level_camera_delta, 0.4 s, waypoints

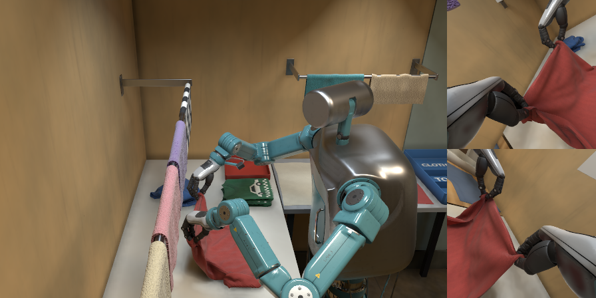R -87 812 1242, -19 97 -12, -81 -22 -54, 0, tips 14 44 122, 21 57 125, 4 56 124. L -86 812 1000, -19 98 12, 82 22 -52, 0, tips 15 -44 122, 20 -57 125, 5 -56 124. Base. Camera 986, 0 45 89, 100 0 0

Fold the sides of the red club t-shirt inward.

R467540500499505501500t503518492i499486494m500497499 L466539499502495501500t503484493i499513495m500504498 B500500500
